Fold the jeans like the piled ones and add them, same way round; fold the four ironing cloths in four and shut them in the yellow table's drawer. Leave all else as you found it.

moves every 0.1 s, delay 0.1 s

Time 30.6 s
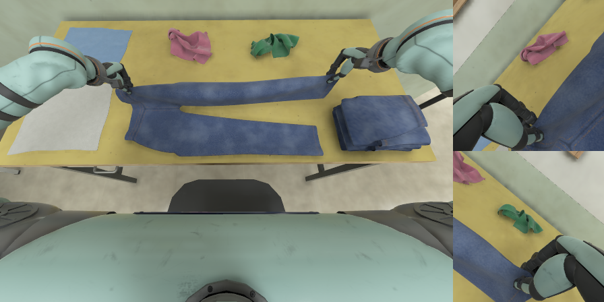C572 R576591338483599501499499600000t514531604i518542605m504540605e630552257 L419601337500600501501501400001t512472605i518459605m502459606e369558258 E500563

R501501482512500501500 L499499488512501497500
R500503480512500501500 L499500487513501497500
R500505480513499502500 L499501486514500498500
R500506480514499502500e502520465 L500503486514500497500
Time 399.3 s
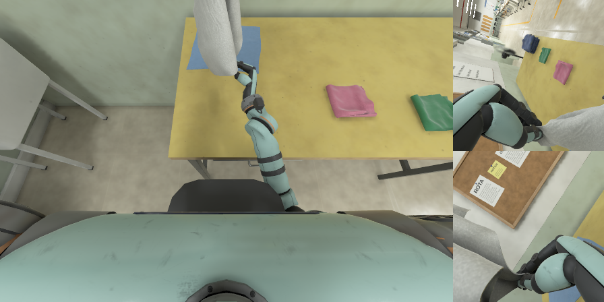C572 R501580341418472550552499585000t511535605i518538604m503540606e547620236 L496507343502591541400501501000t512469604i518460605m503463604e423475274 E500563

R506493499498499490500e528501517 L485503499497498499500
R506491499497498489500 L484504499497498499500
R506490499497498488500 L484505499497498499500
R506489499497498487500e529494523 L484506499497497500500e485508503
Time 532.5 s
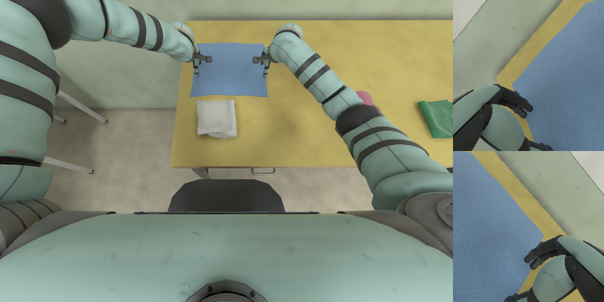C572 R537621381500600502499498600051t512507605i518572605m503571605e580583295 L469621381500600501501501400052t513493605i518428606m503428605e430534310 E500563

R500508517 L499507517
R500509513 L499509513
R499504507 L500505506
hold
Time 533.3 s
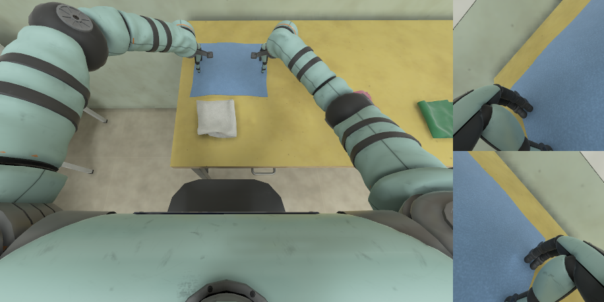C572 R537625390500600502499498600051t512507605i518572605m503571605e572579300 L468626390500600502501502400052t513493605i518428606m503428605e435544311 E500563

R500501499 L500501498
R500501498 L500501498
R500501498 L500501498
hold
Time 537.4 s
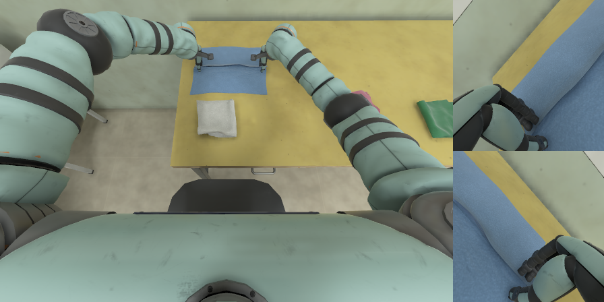C572 R537627390500600502499498600015t513519605i518545606m503547605e571580300 L469627391500600501501501400015t512481605i518454606m504453605e436546311 E500563

Rt500508500i500494499m500494500 Lt500492500i500507498m500505500
Rt500508500m500494500 L499501500m500506499
Rt501504499m500494499 Lt500497499m500506499
R501502499t502519495i499492497m501493497 Lt501487497i499507498m500503499
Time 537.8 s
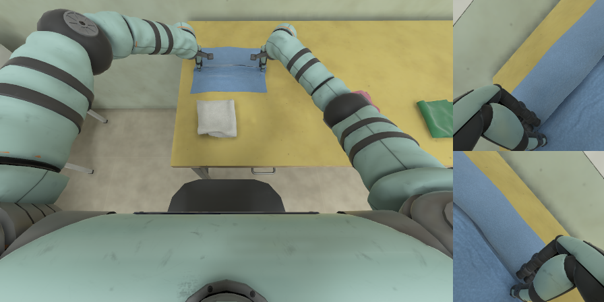C572 R537627391500600502499498600006t512522606i518539605m503542606e571580301 L469627391500600502501502400007t513478606i519458605m503458605e436546311 E500563

Rt503532488i497484492m501489494 Lt502474491i497515493m501506496
R500501499t505540481i496479487m502487492 Lt504463484i496522488m501509494
R500502499 Lt504465482i496523487m501511493
hold
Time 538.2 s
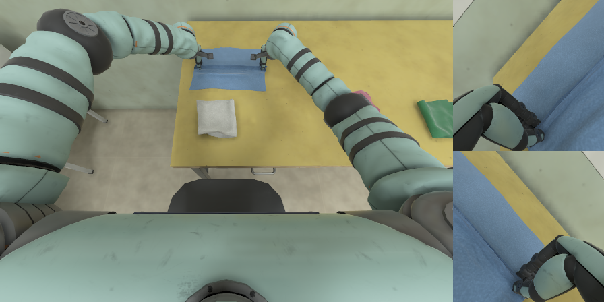C572 R537627391500600502499498600000t512527605i518538604m504541606e571580300 L469627391500600502501502400000t513473604i518461605m504459605e435546311 E500563

Rm501486492 Lt504465482i496522486
hold
R500501499t505535482 Li496523486
L499501499
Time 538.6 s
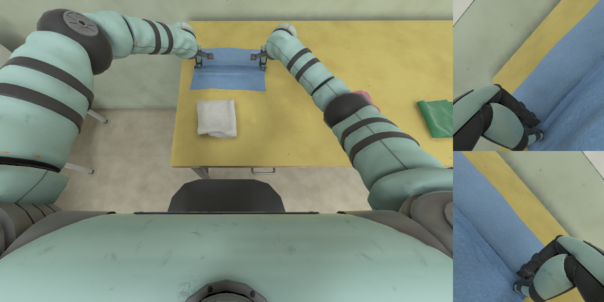C572 R537627391500600502499498600000t512528604i518539604m503541606e571580300 L469627391500600502501502400000t513472604i518460605m503460605e435546311 E500563

R500502499 Lt504465482
Ri496478486m501485491 L499502499m501512493
hold
R500501499 Lm501512493
hold
R500502499
L499501498
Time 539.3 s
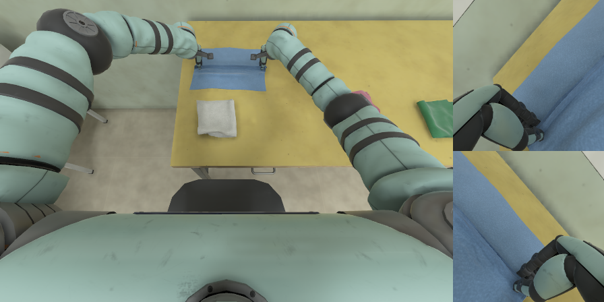C572 R537627390500600502499498600000t513528604i518539604m504541606e572580300 L469627391500600502501502400000t513472604i518460605m504460605e435546311 E500563

hold
hold
L500502499
R500501499
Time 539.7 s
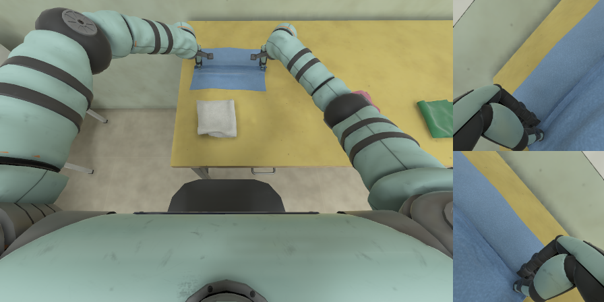C572 R537627390500600502499498600000t513528604i518539604m504541606e572580300 L468627391500600502501502400000t513472604i518460605m504460605e435546311 E500563

hold
hold
R500502499
L499501499
hold
hold
R500501499
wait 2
R500493499 L499493498
R500484499499501500500 L499485498
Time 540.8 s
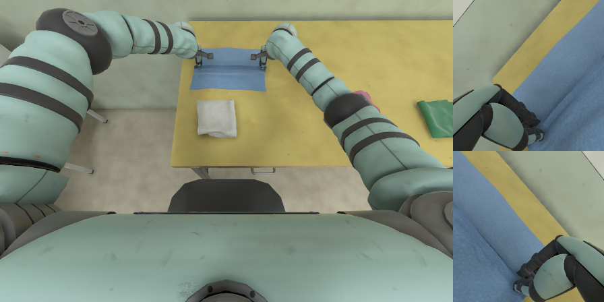C572 R537626390500600502499498600000t513528604i518539604m504541606e572580300 L468626391500600502501502400000t513472604i518460605m504459605e435546311 E500563

R500477499 L500478498
R500474497 L500474496
R501473496 L500472495500501500500
R500472497 L499471496
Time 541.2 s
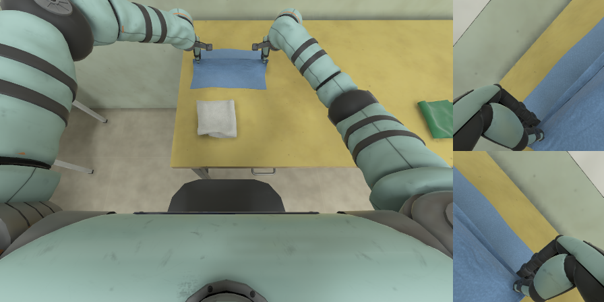C572 R537617390500600501500499600000t513528604i518539604m504541606e573578300 L468617390500600502500502400000t513472604i518460605m504459605e433539310 E500563

R500471497 L499471496
R500470496 L500470495e497480497
R500470495 L500470494
R500469493501500500500 L500469492501500500500
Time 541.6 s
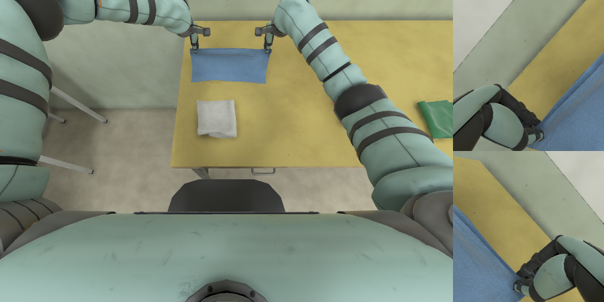C572 R537605389500600502500498600000t513528604i518539604m504541606e575574301 L468605389500600502500502400000t513472604i518460605m504459605e429530309 E500563

R500470490 L499470489
R500471487501500500500 L500471487501500500500
R500476482501500500500 L500476482
R500481477501500500500 L499481477501500500500
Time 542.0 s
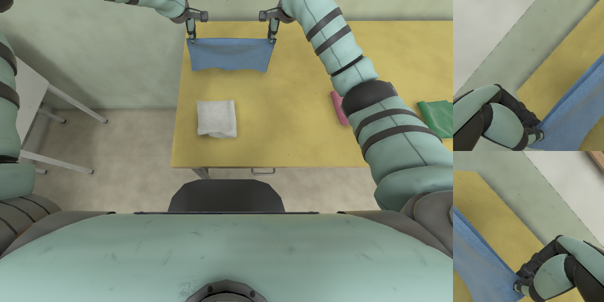C572 R537592384500600503500497600000t513528604i518539604m504541606e578572302 L469592384500600504500504400000t513472604i518460605m504459605e425520306 E500563

R500485474501500500500e513502495 L499485474e492480491
R500489473501500500500 L500489473501500500500
R500492474 L500492474
R500495476500500500500 L500494476501500501500
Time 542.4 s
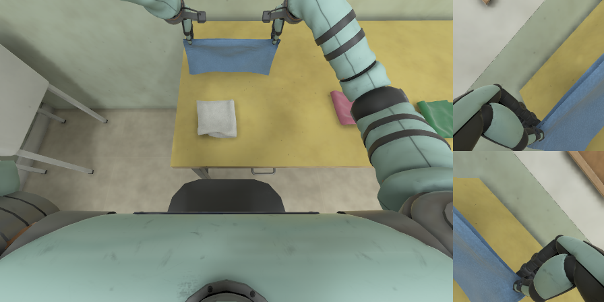C572 R537587374500600506500494600000t513528604i518539604m504541606e584573299 L468587373501600506500506400000t513472604i518460605m504459605e420510302 E500563

R500497478 L499496478
R499498480500500500500 L499498480500500500500
R500498488 L500499487
R500499495
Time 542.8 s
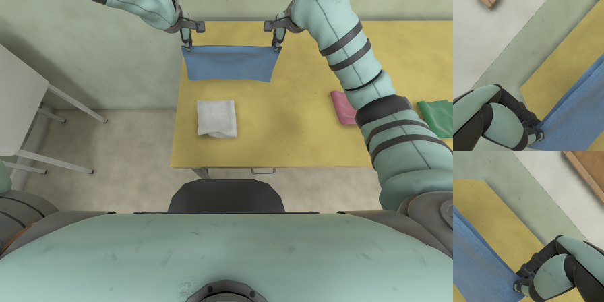C572 R537586365500600507500493600000t513528604i518539604m504541606e588576296 L468586365500600507500507400000t513472604i518460605m504459605e417506299 E500563

R500499499
hold
hold
hold
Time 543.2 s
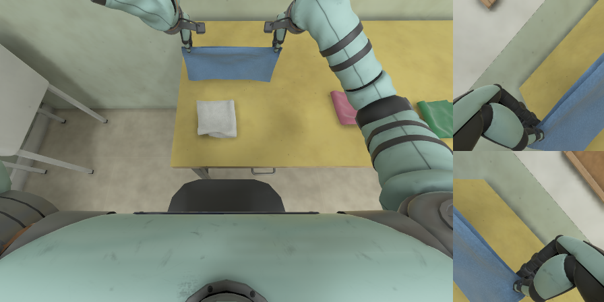C572 R537586365500600506500494600000t513528604i518539604m504541606e589576296 L468586364500600507500507400000t513472604i518460605m504459605e417505298 E500563

hold
B499493500
B498480500
B496467500
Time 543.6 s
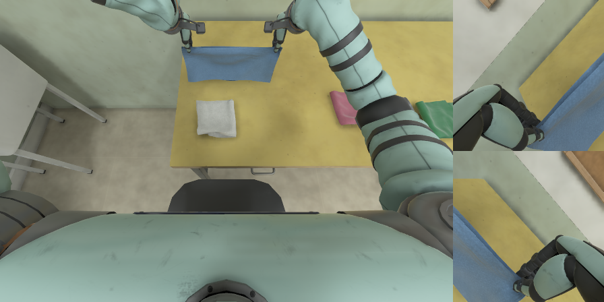C572 R537586365501600506500494600000t513528604i518539604m504541606e590576296 L469586364501600507500507400000t513472604i518460605m504459605e418505299 E500563

B494456499
B493447499
B493442499
B492441499
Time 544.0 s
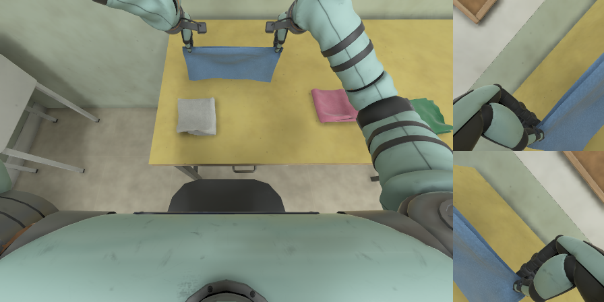C572 R537586365500600506500494600000t513528604i518539604m504541606e586576296 L469586364500600507500507400000t513472604i518460605m504459605e414505299 E500563

B492443499
B493447499
B495456499
B496467500
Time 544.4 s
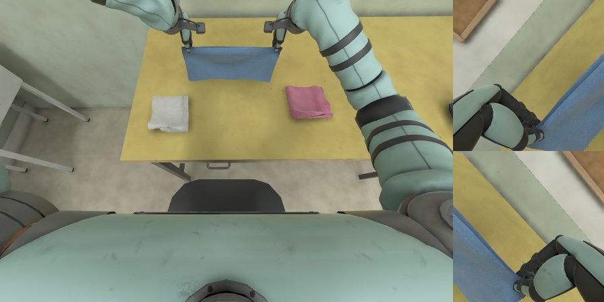C572 R537586365500600506500494600000t513528604i518539604m504541606e585576296 L468586365500600507500507400000t513472604i518460605m504459606e413505299 E500563

B497479500
hold
hold
hold
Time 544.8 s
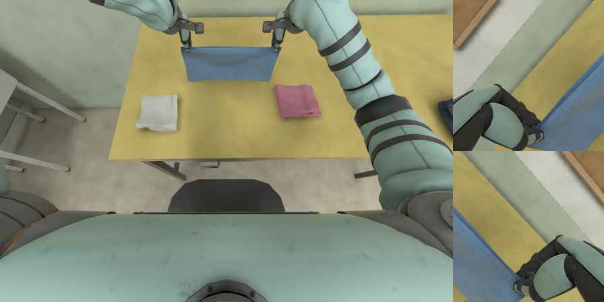C572 R536586365500600506500494600000t513528604i518539604m504541606e586576296 L467586365500600507500507400000t513472604i518460605m504459606e415506299 E500563

hold
hold
hold
hold
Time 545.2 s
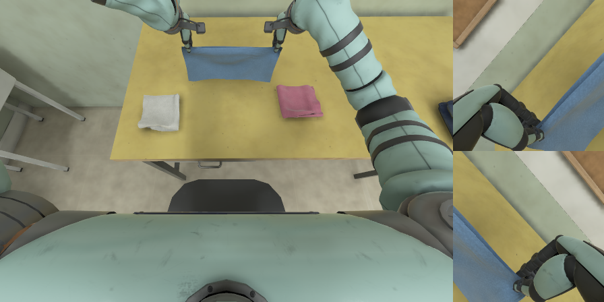C572 R537586365500600506500494600000t513528604i518539604m504541606e589576296 L468586364500600507500507400000t513472604i518460605m504459606e417505299 E500563

hold
hold
hold
hold
